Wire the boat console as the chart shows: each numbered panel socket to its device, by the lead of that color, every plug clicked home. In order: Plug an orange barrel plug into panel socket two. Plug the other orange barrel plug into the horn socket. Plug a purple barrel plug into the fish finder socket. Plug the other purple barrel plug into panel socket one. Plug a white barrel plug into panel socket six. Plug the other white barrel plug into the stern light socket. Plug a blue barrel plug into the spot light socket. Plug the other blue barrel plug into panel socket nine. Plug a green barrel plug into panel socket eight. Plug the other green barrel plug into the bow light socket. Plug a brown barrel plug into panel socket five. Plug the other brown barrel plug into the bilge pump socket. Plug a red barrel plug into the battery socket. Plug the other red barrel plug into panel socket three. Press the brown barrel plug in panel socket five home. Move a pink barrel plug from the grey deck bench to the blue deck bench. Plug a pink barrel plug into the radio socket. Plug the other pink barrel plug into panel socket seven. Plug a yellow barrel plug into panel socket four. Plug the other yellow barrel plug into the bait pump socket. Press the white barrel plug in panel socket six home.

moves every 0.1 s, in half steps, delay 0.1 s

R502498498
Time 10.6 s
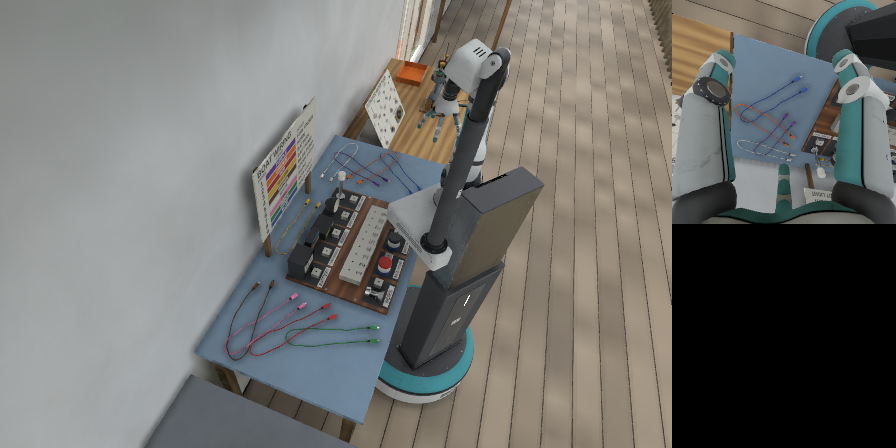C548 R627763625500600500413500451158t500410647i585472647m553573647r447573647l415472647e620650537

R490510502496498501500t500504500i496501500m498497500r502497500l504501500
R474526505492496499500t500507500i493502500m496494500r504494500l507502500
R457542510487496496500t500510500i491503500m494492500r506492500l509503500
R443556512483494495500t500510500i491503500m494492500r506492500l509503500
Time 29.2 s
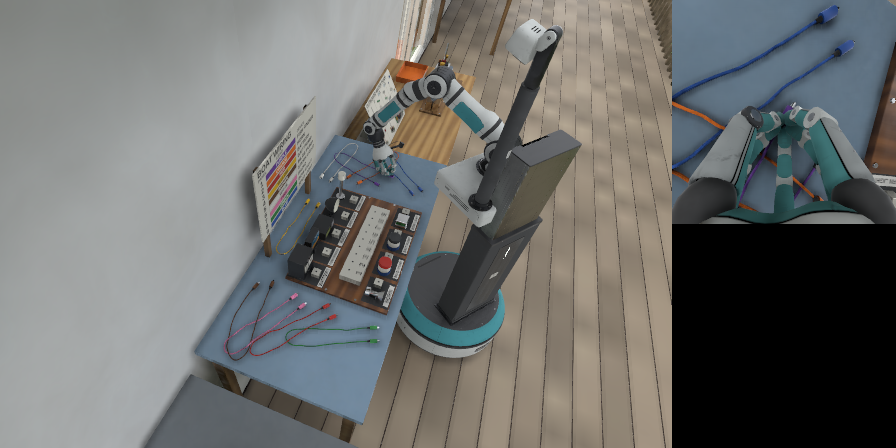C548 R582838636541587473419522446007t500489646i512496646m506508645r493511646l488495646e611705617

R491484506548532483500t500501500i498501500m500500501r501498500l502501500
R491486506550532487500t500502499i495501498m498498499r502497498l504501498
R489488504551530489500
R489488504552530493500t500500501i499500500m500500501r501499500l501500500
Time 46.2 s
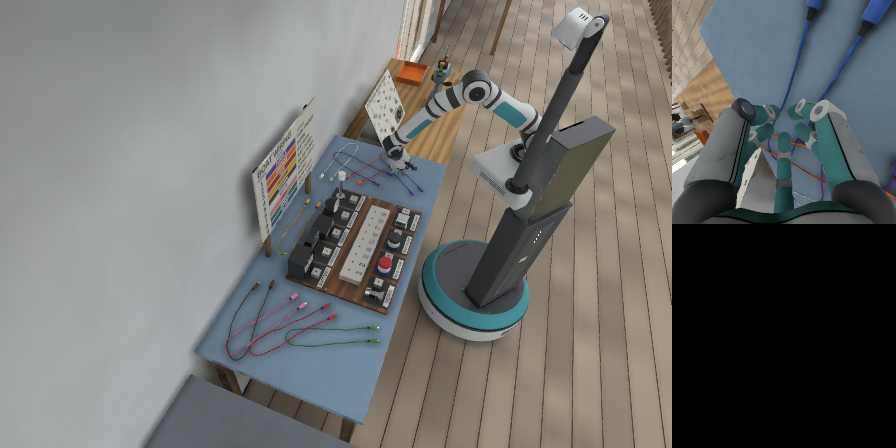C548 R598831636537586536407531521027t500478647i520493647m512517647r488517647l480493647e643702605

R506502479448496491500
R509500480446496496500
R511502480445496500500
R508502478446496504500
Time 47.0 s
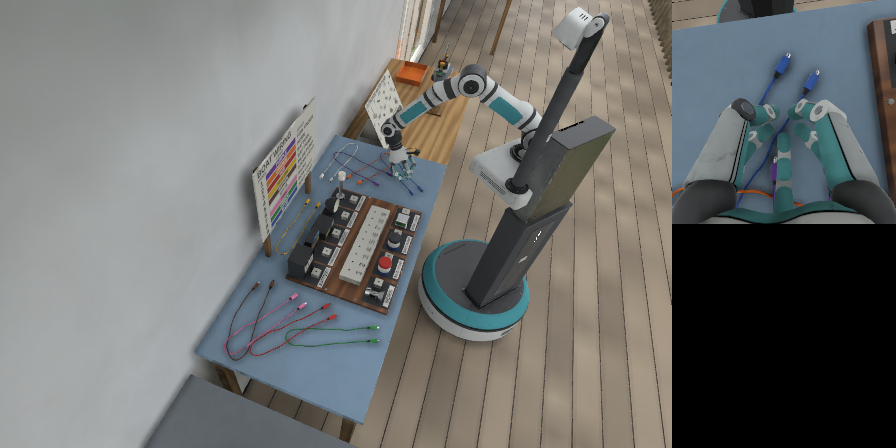C548 R600833624537587468407534484027t500478647i520493647m512517647r488517647l479493647e644705621

R511504474455498518500
R507502482472500511500
R505500493491500504500
hold
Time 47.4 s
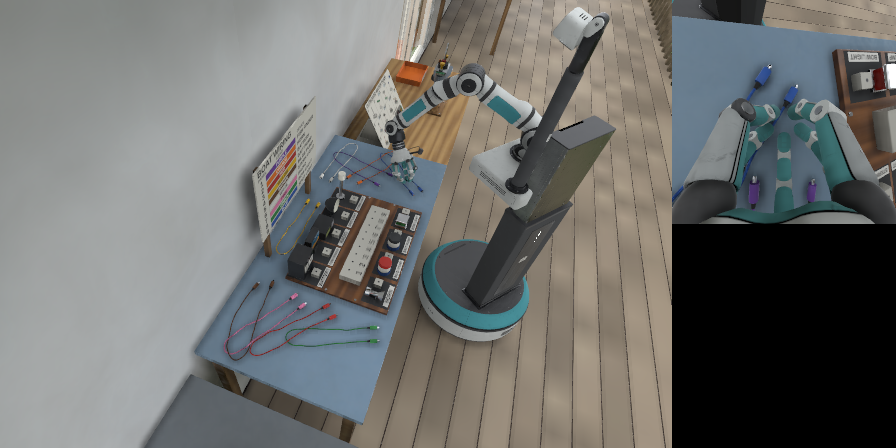C548 R601834619529579446405519476027t500478647i520493647m512517647r488517647l479493647e645707627

hold
hold
hold
R513502481500506500500
R522508463500508500500
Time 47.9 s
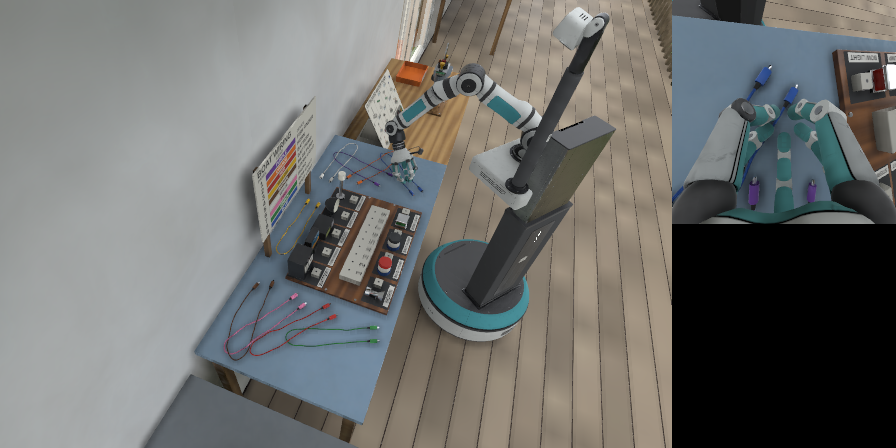C548 R601834619529579446405519477027t500478647i520493647m512517647r488517647l479493647e645707628

R527514457500506500500
R523518459
R515518473
R508518488t500502500i498501500m499498500r501498500l502501500
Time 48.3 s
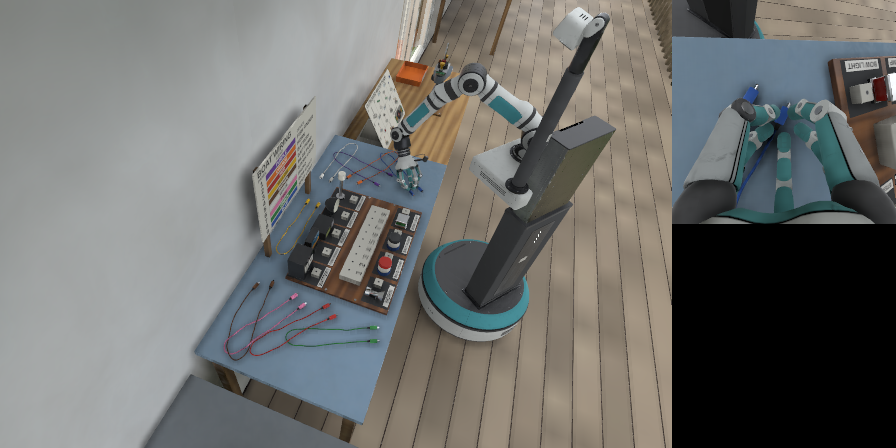C548 R606838610527579445404519480027t500478647i520493647m512517647r488517647l479493647e645705625

R505512495t500505500i495502500m497495500r503495500l505502500
R504506497t500508500l508503500
R502502500t500505500i495502500m496495500r503495500l505502500
R502502500t500505500i495502500m496495500r500499500l500500499
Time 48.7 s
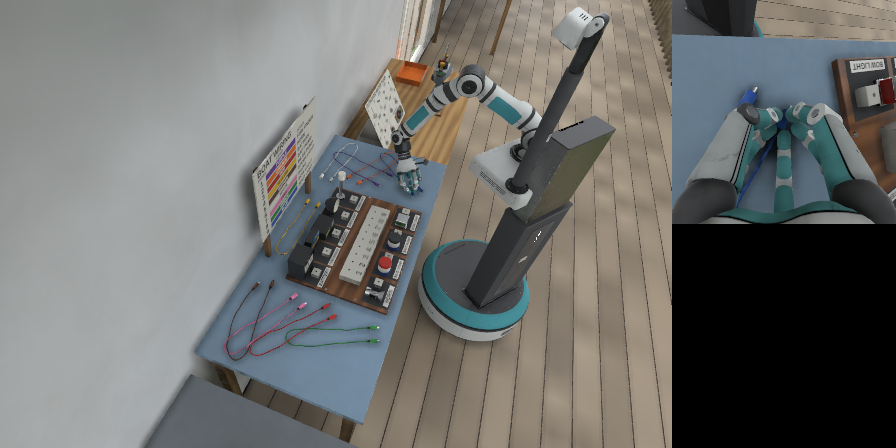C548 R607840609527579444404519480017t500485647i516495647m510513647r490514647l484495647e644707624

Rt500501499i498501499m499499499r501498499l502501499
R502500502t500503498i495501497m497496497r503494497l506503497
Rt500503498i496501497m497496497r504494497l507504497
R500498502i496501497m497496497r503494496l507504497
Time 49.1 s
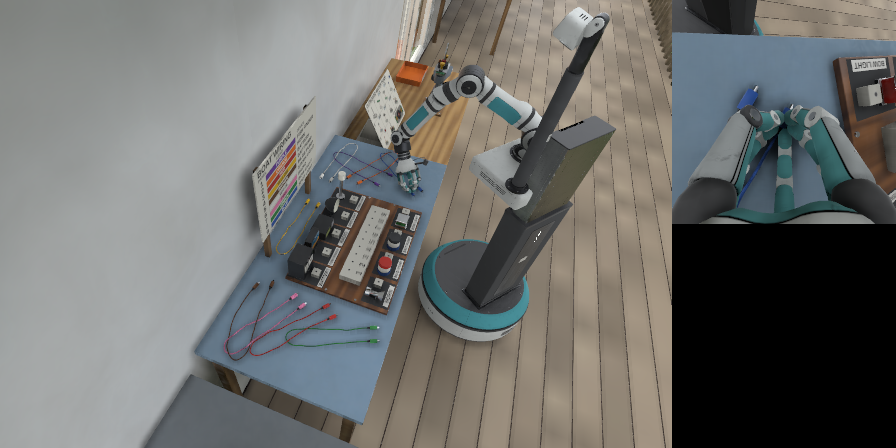C548 R606841609527579445404519480010t500488646i512496646m507510646r493512646l487494646e644707624

Rt500501500i498501499m499498499r501496498l504503498
Rt500502499i497501498m498497498r502494497l505503497
hold
hold
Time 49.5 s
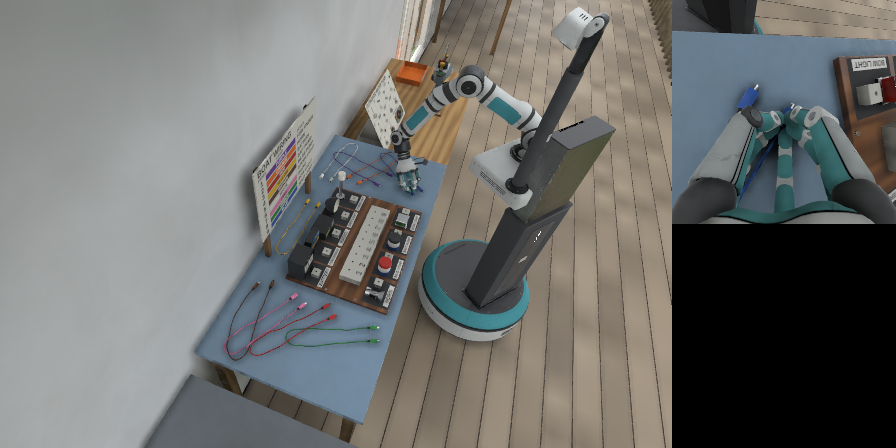C548 R606841610527579445404519480008t500488645i511496645m506509645r494512646l488494646e644707625

hold
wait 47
R502494500
R502490500
R502486500
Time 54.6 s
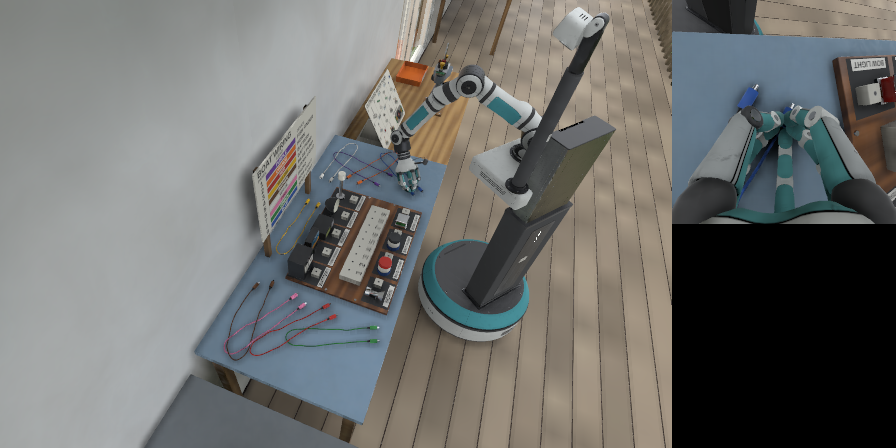C548 R606840610527579445404519480008t500489645i511496645m506508645r494512646l488494646e644707625

R502484500
hold
R504496499
R504498499
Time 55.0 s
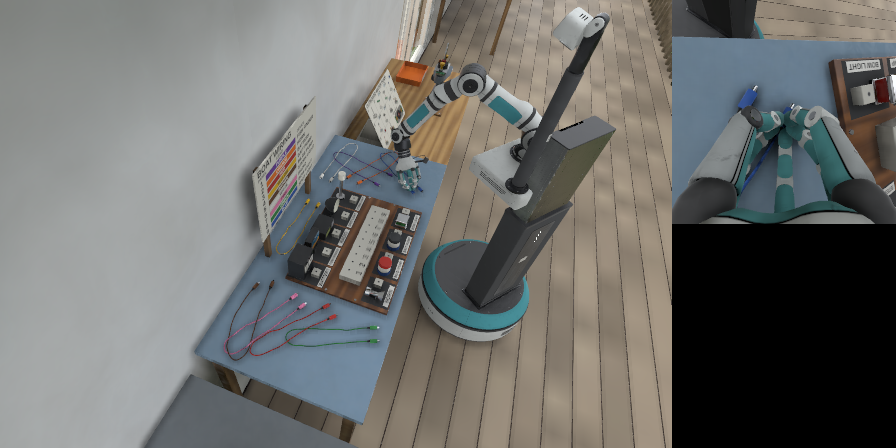C548 R606838610527579445404519480008t500489645i511496645m506508645r494512646l488494646e645706624

hold
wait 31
R502496500504500497500
R496486501524502487500
R490474500547504477500
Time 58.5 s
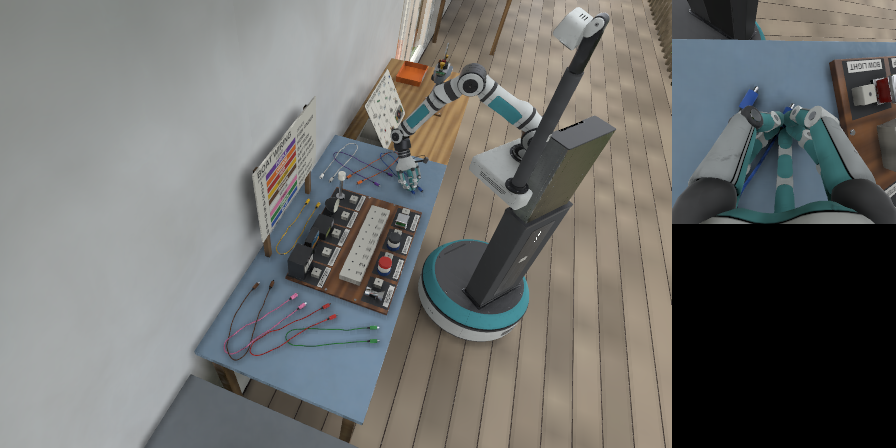C548 R606837610530581450405525483008t500489645i511496645m506508645r494512646l488494646e645704622

R486472501558508475500
R486476503561510479500
R486480503563512487500
R488484502564514492500
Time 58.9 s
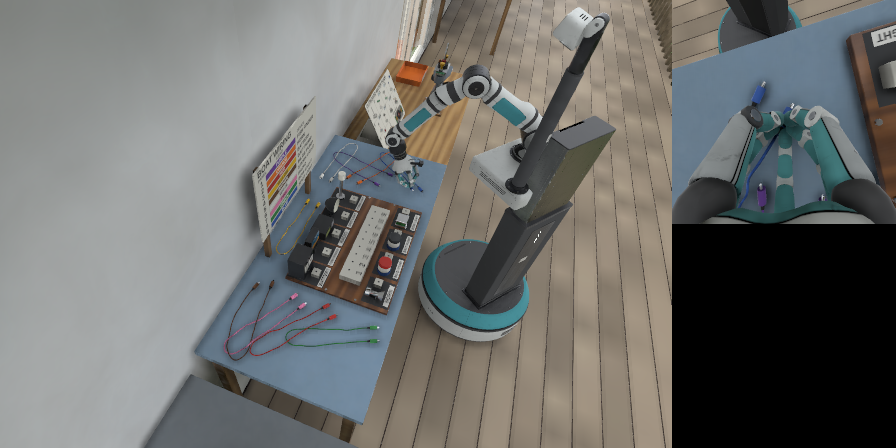C548 R603833612541590482409542502007t500489645i511496645m506508645r494512646l488494646e644701612

R488488502565516498500i497501499
R490492502564516505500
R492496499563514513500
R493500497562512517500
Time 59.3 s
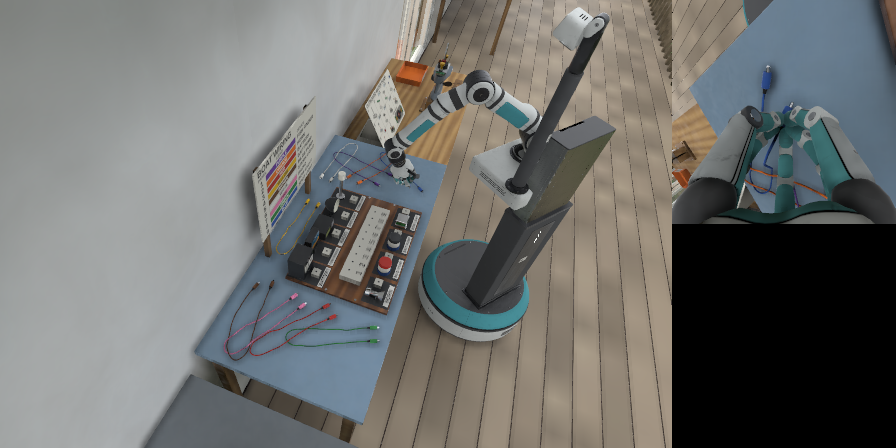C548 R600831614539588526411529534006t500489645i511496645m505508645r495511645l489494645e644699597

R497504496561510523500
R501508496558510528500
R505512493553506533500
R509514494545502534500t500498502i502500502m502502502r498502502l498500502
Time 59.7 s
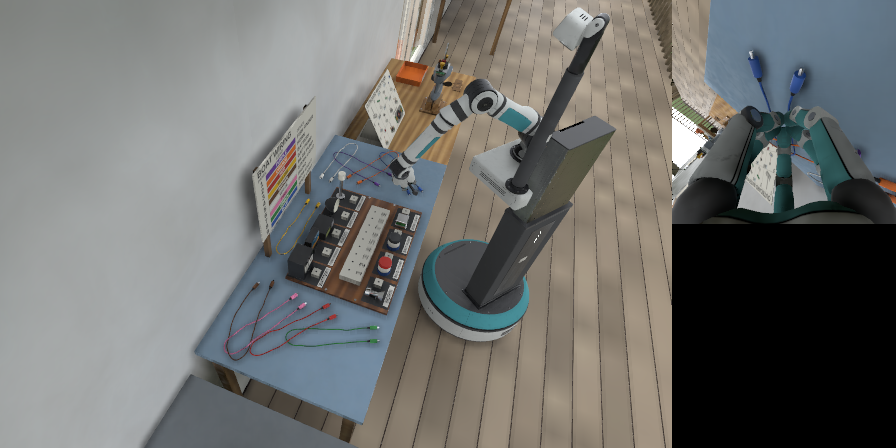C548 R599832614527578556411498546005t500489645i511496645m506508645r494509645l489496645e643701588

R505508495527500524500t500498501i502500501m501502501r499502501l498500501
R504504499t500502499i496501498m498497498r503497498l504502498
Rt500501500i499500500m500500501r500500501l501501500
Ri499500500m500499500r500499500l501501500
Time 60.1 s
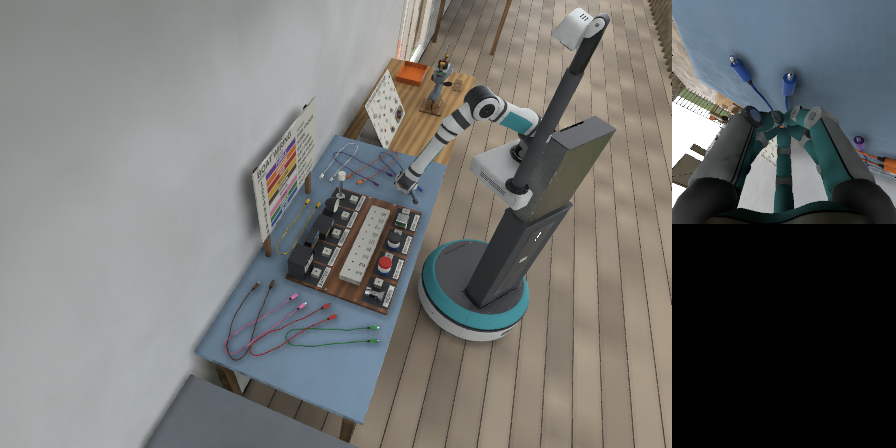C548 R599834613517571568413478544007t500488646i512496646m507509646r493510646l488496646e643704582

R502498500t500502499i496501498m498497498r502497498l504501498
Rt500504498i494502497m496495497r504495497l507502497
R502498502493502493500t500496500i503499500m503504500r498503500l497499500
R503496508476506482500t500492501i507498501m505507501r495507501l492498501
R502496512463506476500t500490501i509497501m506508501r494508501l491497501
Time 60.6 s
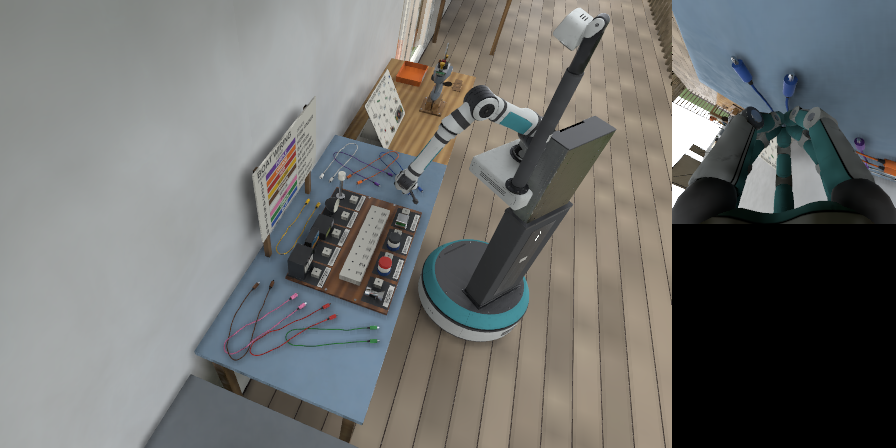C548 R599834613521573565413484546010t500487646i513496646m508510646r492511646l488496646e642703585

R500496512457504477500m504506501
R500496510456502480500t500497500
R502496510454502484500
R502496510453500488500
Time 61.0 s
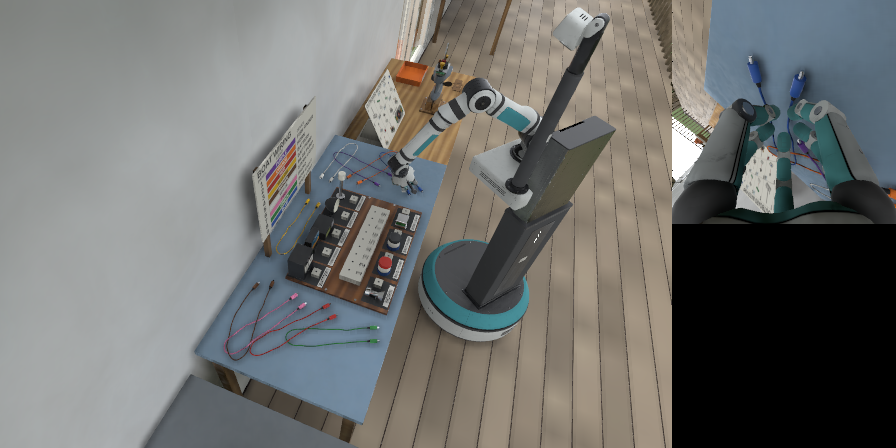C548 R600834615534584542413511549026t500478647i520493647m512517647r487517647l480494647e642702593

R504496509452498491500
R504498509451498497500
R504498509451498501500
R504498511452498505500
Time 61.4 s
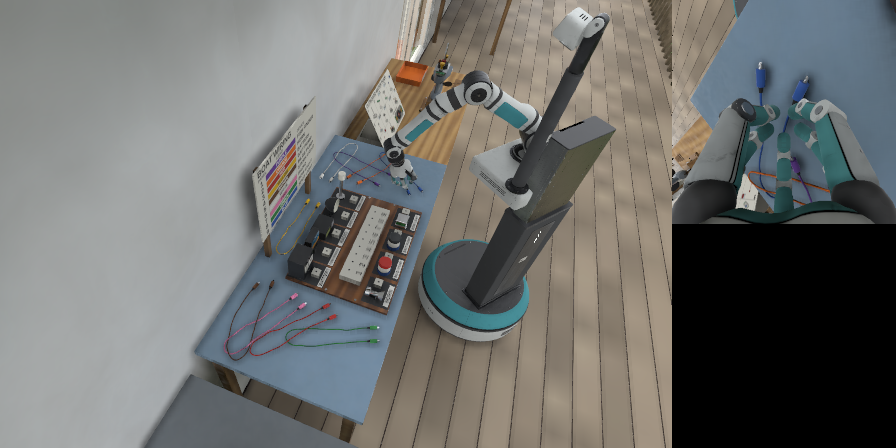C548 R600834616540591510415533540027t500478647i521493647m513517647r487518647l480493647e643701604

R506498509453496509500
R506498509454496513500
R506498509454498517500
R508498509455498522500
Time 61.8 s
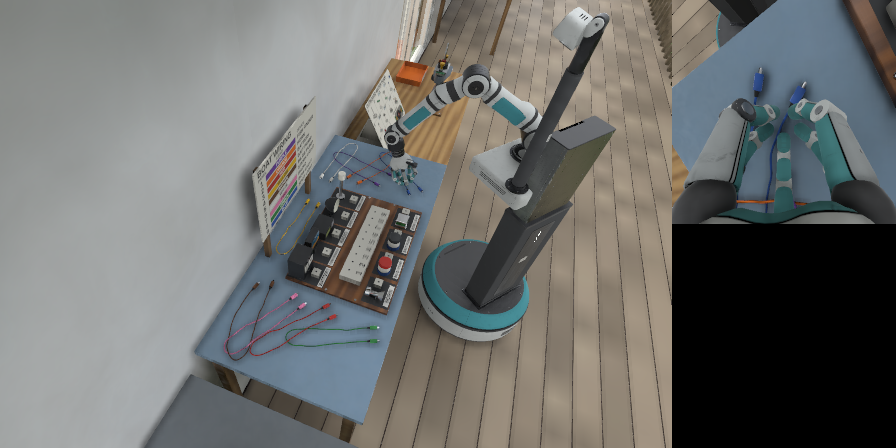C548 R600834617534590474411540522027t500478647i521493647m513517647r487518647l480493647e645701618

R508498509458500526500
R506498511460500528500
R508500511463502531500
R505500507472502527500
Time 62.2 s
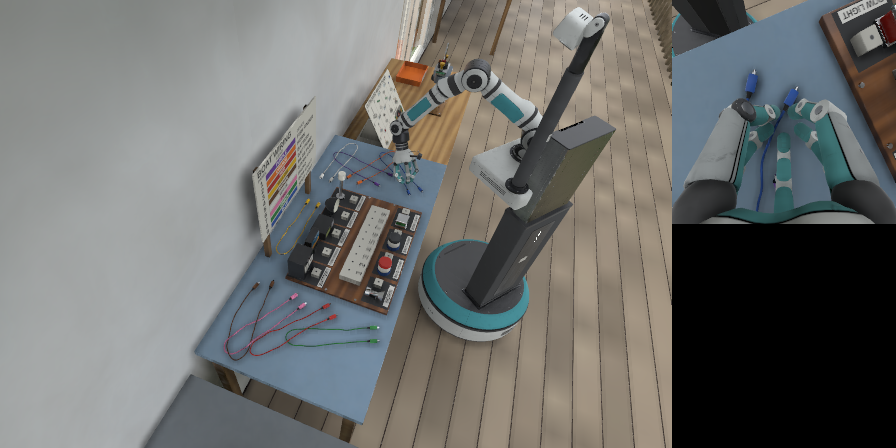C548 R601834619517583447404527511027t500478647i521493647m513517647r487518647l480493647e649702629

R505498503
hold
hold
R502498500
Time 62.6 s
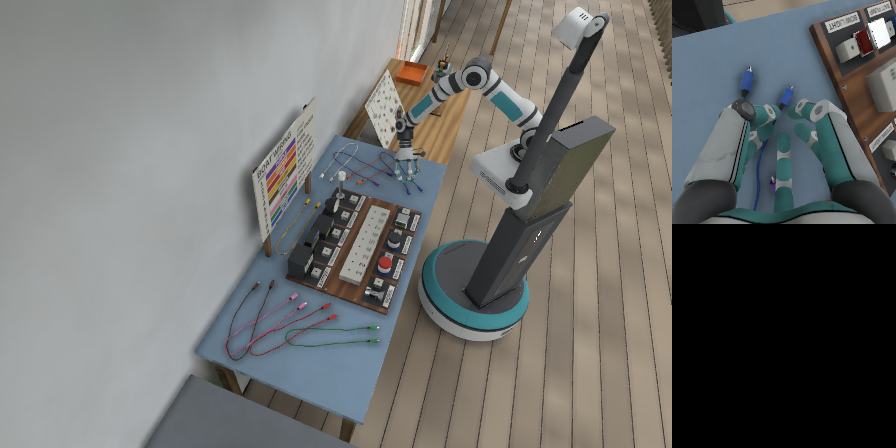C548 R601834619509579439402519510027t500478647i521493647m513517647r487518647l480493647e650702631

R504500491
R509504474
R513510461500498500500
R513518459
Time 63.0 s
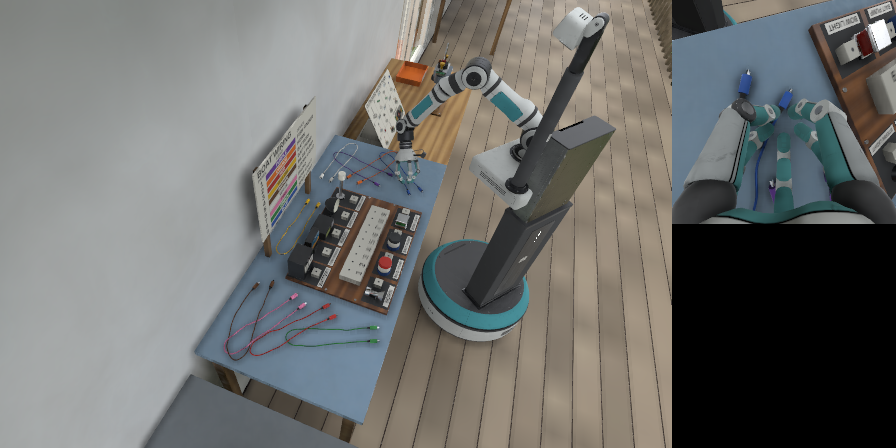C548 R602834617509579439402519510027t500478647i521493647m513517647r487518647l480493647e649702630

R510522468
R507518482
R505514493t500504500i496502500m498497500r502497500l504501500
R504510497t500507500i493503500m496494500r505494500l506502500
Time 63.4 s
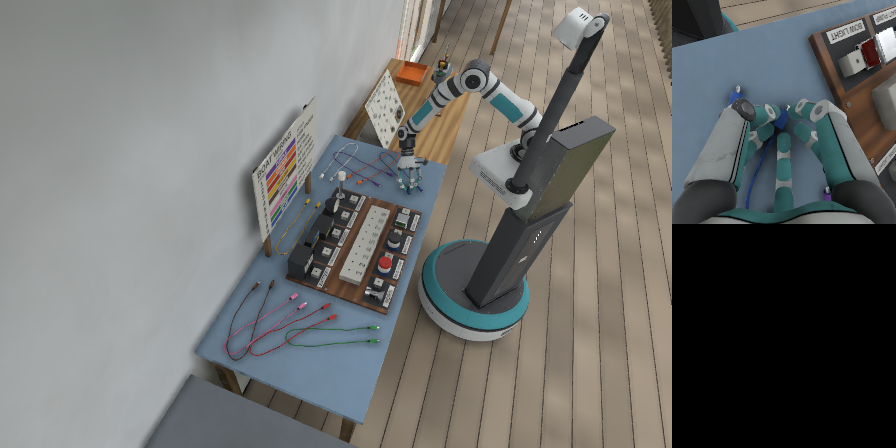C548 R603839610510579440402519509027t500478647i521493647m513517647r487518647l480493647e647703627

R502506498t500505500i494502500m497496500r503496500
Rt500505499i494502499m496495499r503495499l506502499
R502500500t500501500i497501499m499498499r501498499l503502499
R502500502t500503498i494502497m497495497r503494497l506503496
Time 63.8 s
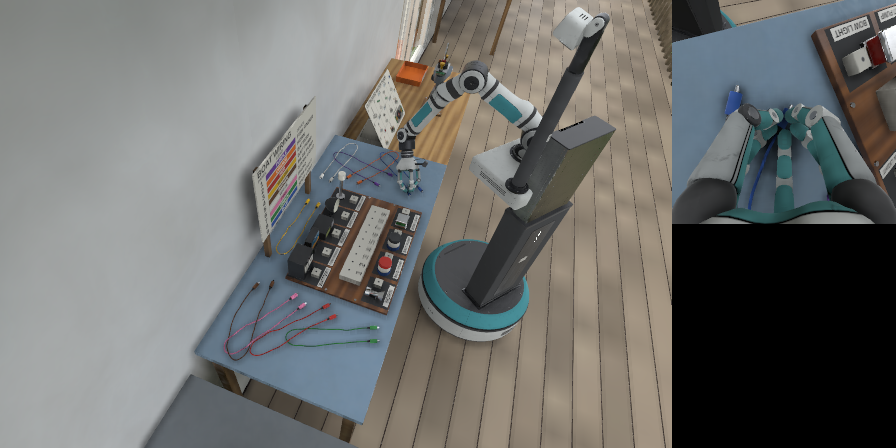C548 R603841610510579440402519509015t500485647i514496647m509512647r491514647l485494647e647704627

Rt500506496i491503494m495493494r505491494l510505493
R502498502m495493495r505490494
Rt500505498i493502496l509505495
hold
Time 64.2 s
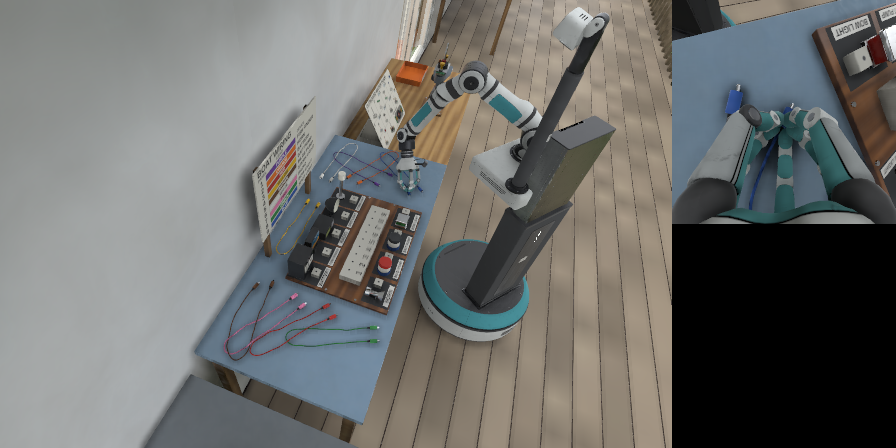C548 R603841610510579439402519509008t500488644i509497644m506509644r494512645l489494645e647705627

hold
Rl508505495
Rm496494497
hold
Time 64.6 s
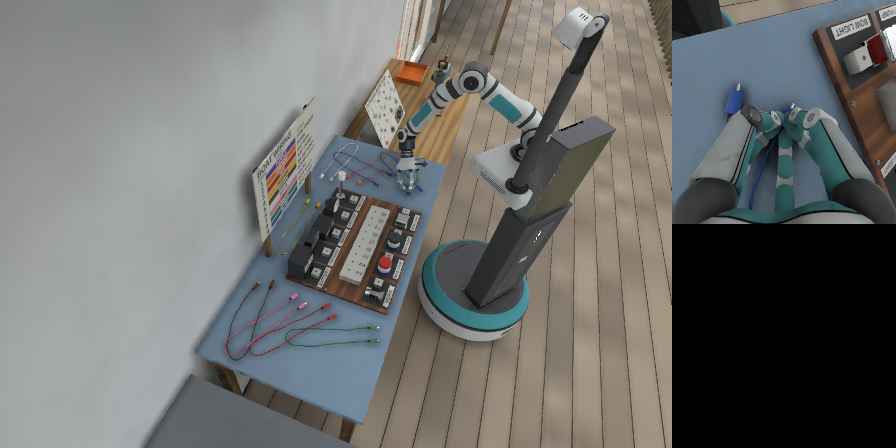C548 R603841610510579439402519509007t500489645i509497644m506509644r494512645l489494645e647705628

Rt500503498i496502497m498496498r502493496l506504496
Rt500502499i497501498m499497499r501494498l505504497
hold
hold
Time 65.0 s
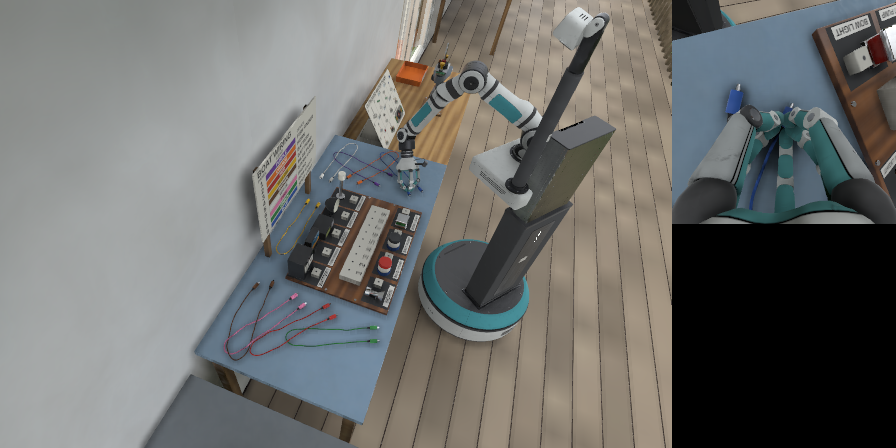C548 R603841610510579439402519509007t500488645i509497644m505508644r495512645l489494645e647705628

Ri496502498r501493497
Rm498497498
hold
hold
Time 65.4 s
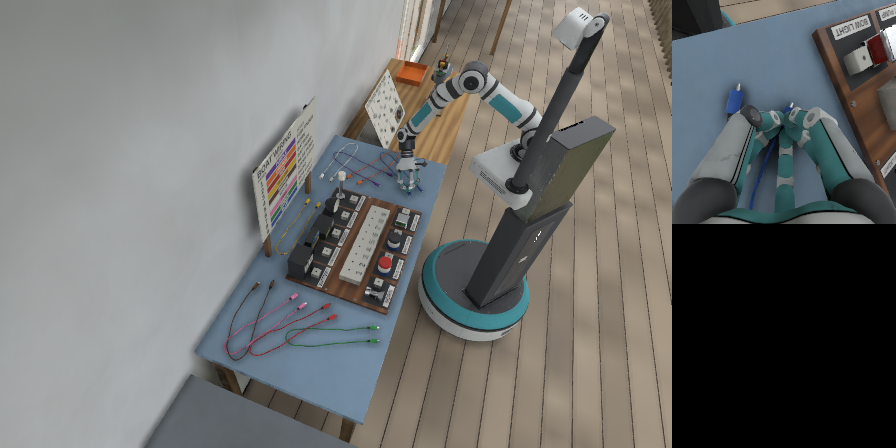C548 R603841610510579439402519509007t500488645i510496645m505508645r495512646l489494646e647705628

hold
R502494502t500504498i495502497m497496497r503493496l507504496
R502490502t500503499i496502498m499497498r502493497l506504497
R502486500t500503498i495502497m498496497r502493496l506504496
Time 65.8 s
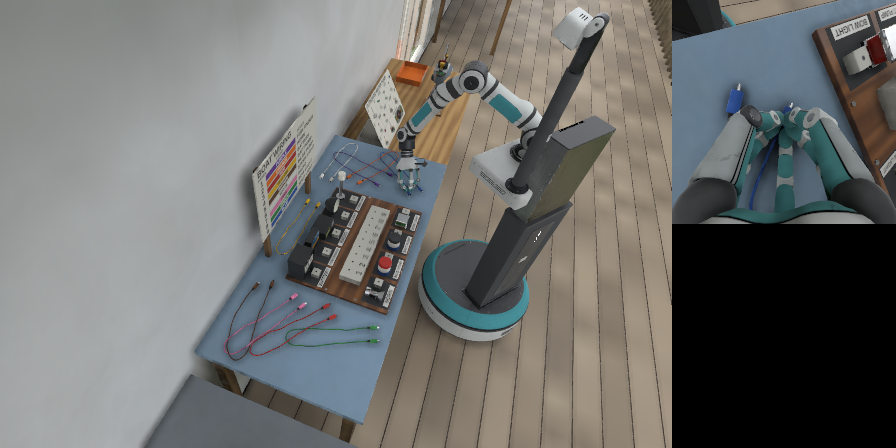C548 R603840611510579439402519509007t500488645i509497645m505508644r495512646l489494646e647704628

R502482498502500498500t500504498i494502497m497495497r503492496l508505496
R500476500520498486500t500505497i493503495m496494496r504490494l509505494
R496474503536498473500i493503496l509505495
R494480503527498481500
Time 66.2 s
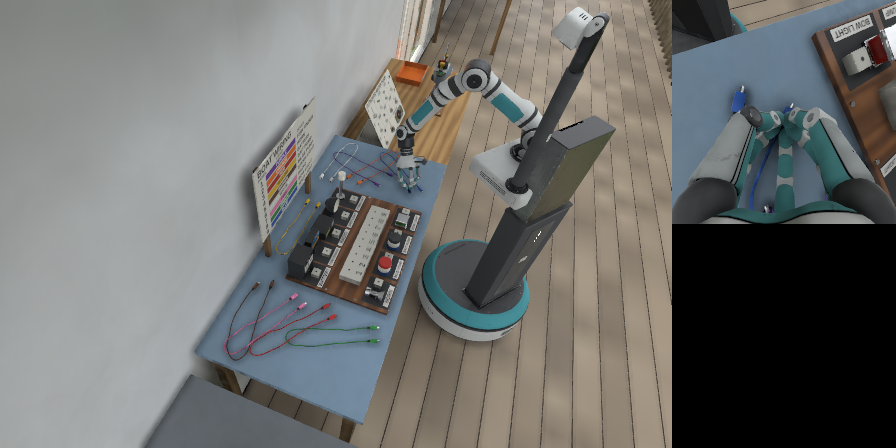C548 R603836611519585451405528512007t500489645i509497644m506508644r494512646l489495646e648700622

Rr504491495
Rt500503499i496502498m499497499r501493497l505504497
R502498500500500500500
Rm498497498l506504496
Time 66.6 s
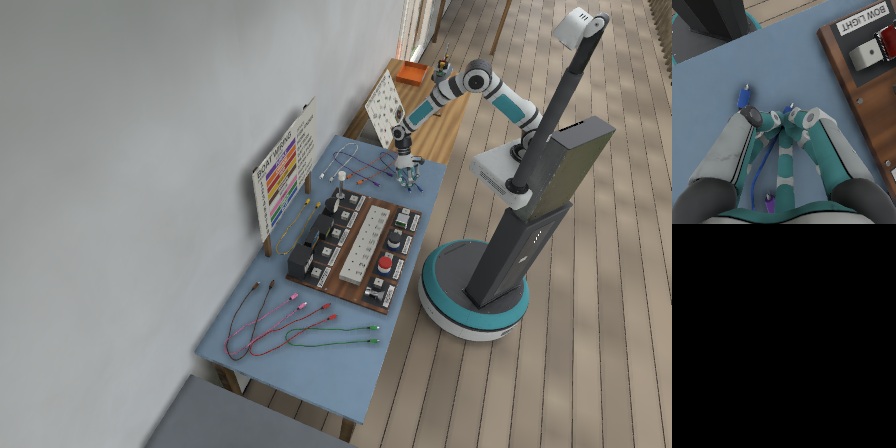C548 R603835612522586454405530512007t500488645i509497645m506508645r495512646l489495646e647699621

Rt500505498i494502497m497495497r503492496l508504496
R504498499t500505497i493503496m496494496r504490495l509505495
R504496499504500499500t500506497i492503495m496494496l509505494
R500488502524502487500m496494496r504490494l509505494
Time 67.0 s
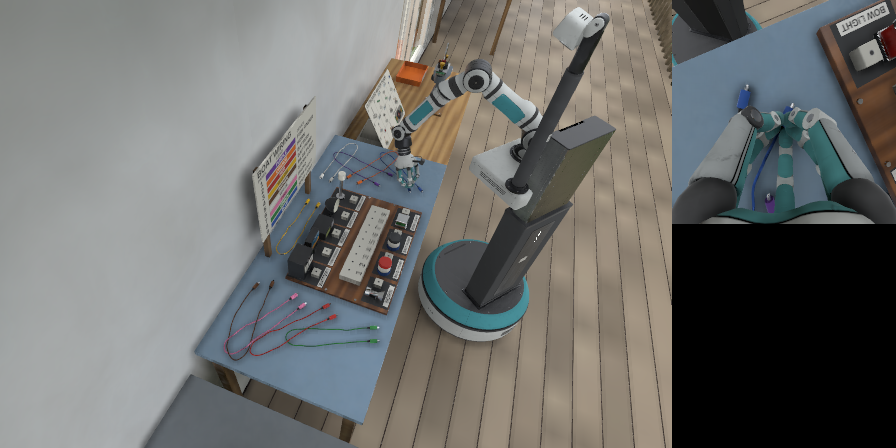C548 R603835612522586455406530512007t500489645i509497645m506508645r494512646l489495646e647699621

R499482504545502478500
R499482504557504479500
R501484504562506483500t500503498i495502497m498496498r502493496l506504496
R501486504563506490500
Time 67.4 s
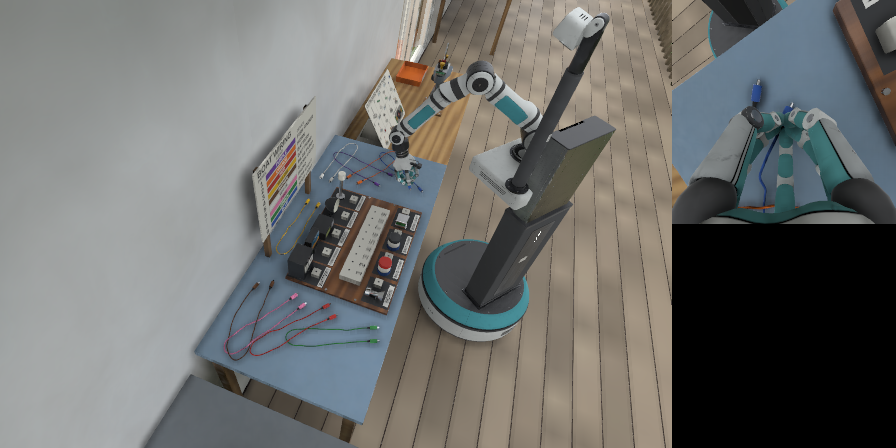C548 R603833614533593485411536527006t500489645i509497645m505508644r495512646l490495646e647697612

R503492504560504495500
R504496501538502499500i495502498r502493497
hold
R502498500i495502497r502492496
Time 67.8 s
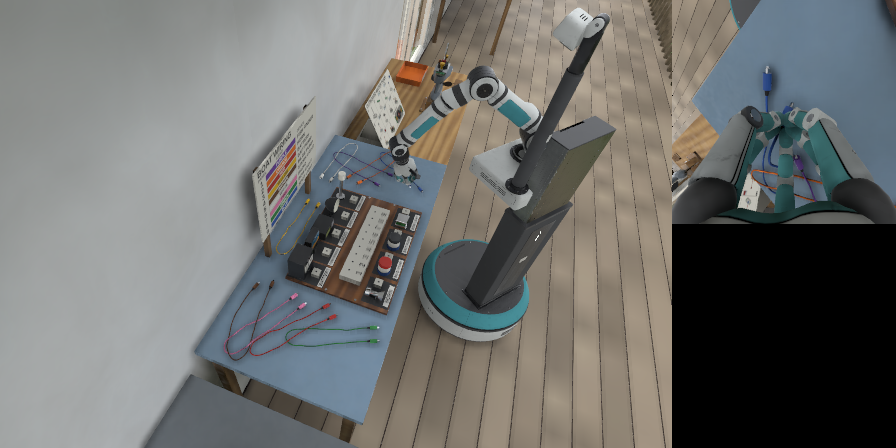C548 R603831615536592516413527540007t500489645i509497645m505508645r495512646l489495646e646696602

Rt500505498i493502496m497495497r504492496l508503496
Rt500505497i492503495m496494496r505491494l509504495
hold
R504498499t500503499i496502498m498497498r503494497l505503497
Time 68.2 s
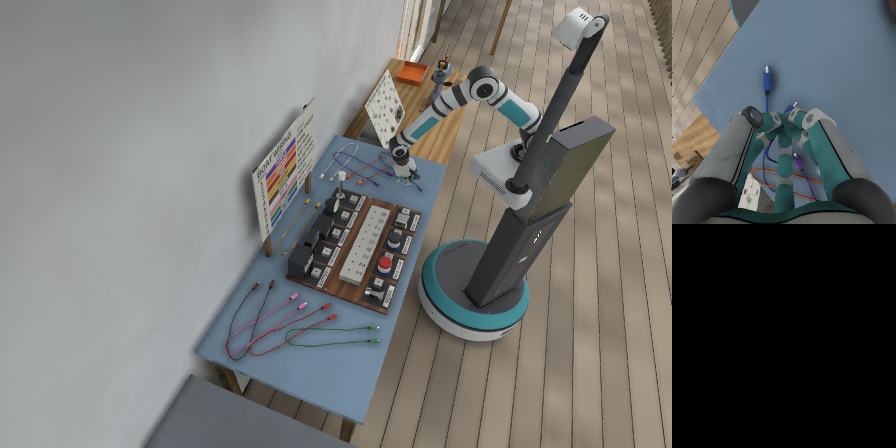C548 R602831615536592516413527540006t500489645i509497645m506508645r494511646l490496646e646696601

R506498499t500501500i499501499m499499499r501496498l502502498
Rr500496498
Rt500501499
Rm498498499
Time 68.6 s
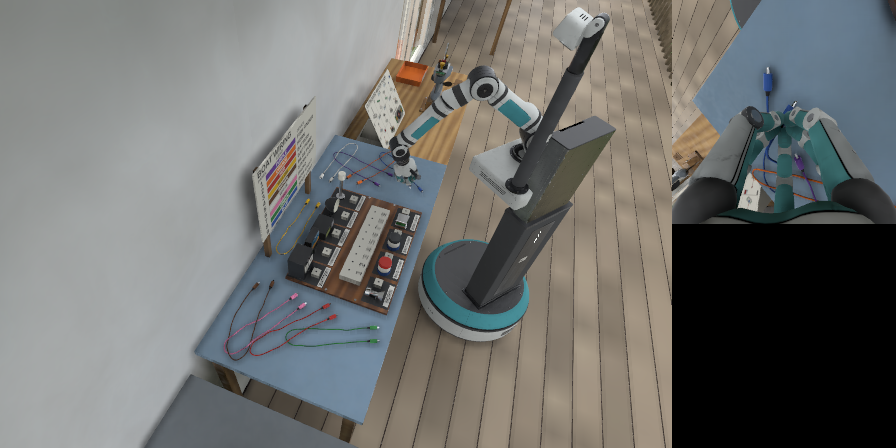C548 R603831615536592516413527540007t500488646i510497646m506509645r493511646l489496646e646696601

Rl504502498
R502500500514502501500
R506500499540502505500r502496498
R510502498555500512500
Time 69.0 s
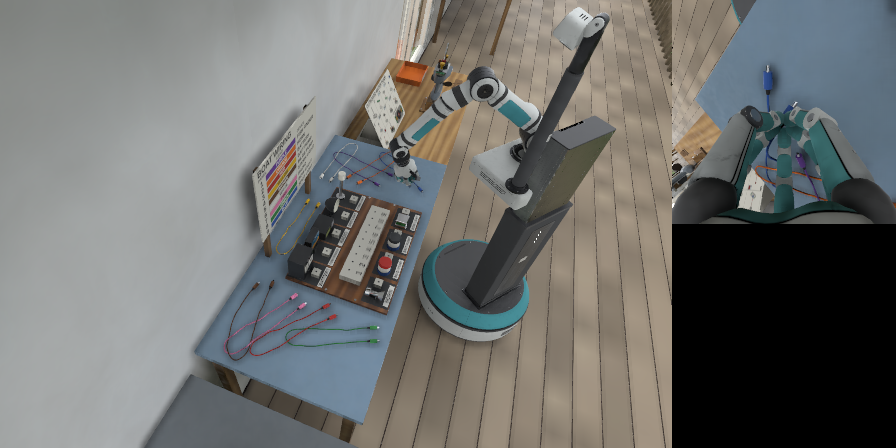C548 R603831615535589528413520544008t500488646i510497645m506509645r493511646l489496646e646696598

R511506496559498520500
R513510496555494524500
R515514495552492527500
R513512496537492524500
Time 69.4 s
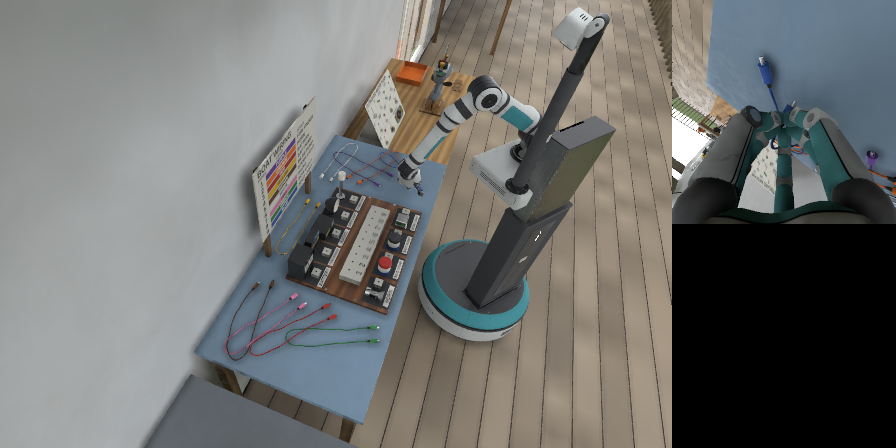C548 R605833616521577560411491544008t500488646i510497645m506509645r493511646l489496646e645698588

R508506497517494513500t500502499
hold
R502498502
hold
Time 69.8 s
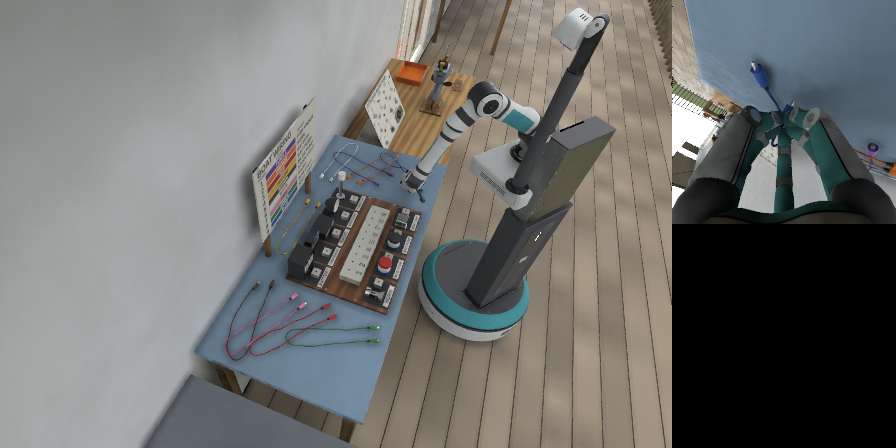C548 R606834615513571569411478539008t500488646i510497645m506509645r493511646l489496646e645700582

hold
hold
R503498504
R503498504502500500500
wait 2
